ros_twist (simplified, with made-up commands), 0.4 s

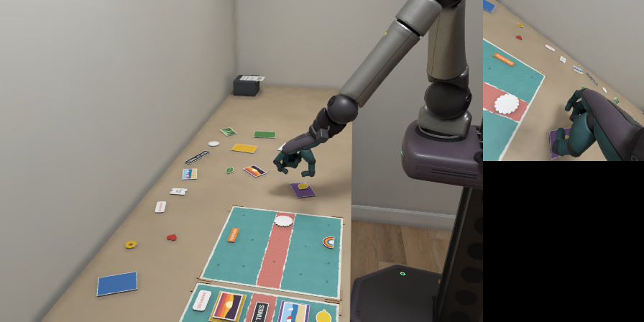R 428 248 860, 0 0 -100, 100 0 0, 22, tips 16 21 107, 16 73 108, 6 43 74, -10 41 66, -21 39 59. Base. Camera 169 1287 1439, 33 -83 -45, -93 -37 -2

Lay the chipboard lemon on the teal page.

twist: {linear: {x: -0.022, y: -0.115, z: -0.099}, angular: {x: 0.01, y: 0.00, z: -0.12}}
gripper: {position: 0.023}
thumb: {thumb_x: 0.000, thumb_y: 0.000, thumb_z: 0.000}
index: {index_x: 0.000, index_y: 0.000, index_z: 0.000}
middle: {middle_x: 0.000, middle_y: 0.000, middle_z: 0.000}
ring: {ring_x: 0.000, ring_y: 0.000, ring_z: 0.000}
little: {little_x: 0.000, little_y: 0.000, little_z: 0.000}
cmd_vel: {linear: {x: 0.000, y: 0.000}, angular: {z: 0.000}}
